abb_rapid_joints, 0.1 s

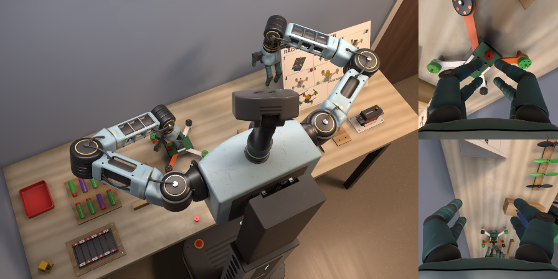R joints 103 69 -92 115 -81 97 47, 427 -285 266, -1 1 -100, -100 1 1, 85, tips 19 -51 131, 19 50 131, -19 51 131, -19 -50 131. L joints 93 48 -114 122 -105 62 116, 401 121 95, 10 -13 -99, 78 63 0, 19, tips 18 18 131, 19 -17 131, -19 -18 131, -19 18 131. Torso joints 732. Base. Camera -318 360 1477, 42 -24 -88, -45 -89 3
T_ROB_R: MoveAbsJ [103.0,68.6,-91.7,114.8,-81.3,97.2,47.2], vmax, fine, tool0;
T_ROB_R: g_MoveTo 85.3;
T_ROB_R: Set_thumb [18.6,-51.1,131.0];
T_ROB_R: Set_index [18.6,50.5,131.2];
T_ROB_R: Set_middle [-18.6,50.6,131.4];
T_ROB_R: Set_ring [-18.6,-50.4,131.2];
T_ROB_L: MoveAbsJ [93.1,48.1,-114.0,122.4,-105.0,61.8,116.4], vmax, fine, tool0;
T_ROB_L: g_MoveTo 18.7;
T_ROB_L: Set_thumb [18.4,17.6,130.9];
T_ROB_L: Set_index [18.6,-17.3,130.7];
T_ROB_L: Set_middle [-18.6,-17.6,131.1];
T_ROB_L: Set_ring [-18.6,17.9,131.1];
Set_torso [731.8];
Set_base [0.0,0.0,0.0];

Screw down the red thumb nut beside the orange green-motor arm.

T_ROB_R: MoveAbsJ [103.3,68.6,-91.6,115.7,-81.2,97.5,48.1], vmax, fine, tool0;
T_ROB_R: g_MoveTo 85.2;
T_ROB_R: Set_thumb [18.6,-50.9,131.1];
T_ROB_R: Set_index [18.6,51.3,131.1];
T_ROB_R: Set_middle [-18.6,50.4,131.4];
T_ROB_R: Set_ring [-18.6,-50.6,131.2];
T_ROB_L: MoveAbsJ [93.2,49.1,-114.2,123.3,-105.4,61.7,116.4], vmax, fine, tool0;
T_ROB_L: g_MoveTo 18.8;
T_ROB_L: Set_thumb [18.4,17.7,130.9];
T_ROB_L: Set_index [18.6,-17.1,130.8];
T_ROB_L: Set_middle [-18.6,-17.2,131.0];
T_ROB_L: Set_ring [-18.6,18.0,131.1];
Set_base [-23.7,22.9,-0.1];
